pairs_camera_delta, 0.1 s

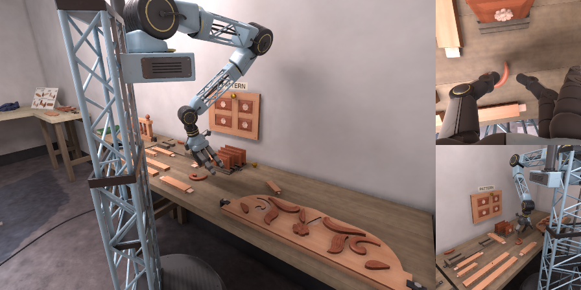R -77 99 1201, 23 85 47, 65 23 -73, 33, tips 0 -30 176, 30 121 160, 0 27 178, -30 125 156. Camera 584, -2 -94 -35

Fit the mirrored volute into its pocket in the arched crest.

position x=-3 y=+18 z=+8 rotation rx=-1.5 ry=-0.8 rz=+0.8 grip=+1 thumb thumb_x=+0 thumb_y=+0 thumb_z=+0 index index_x=+0 index_y=+4 index_z=-4 middle middle_x=+0 middle_y=-1 middle_z=+0
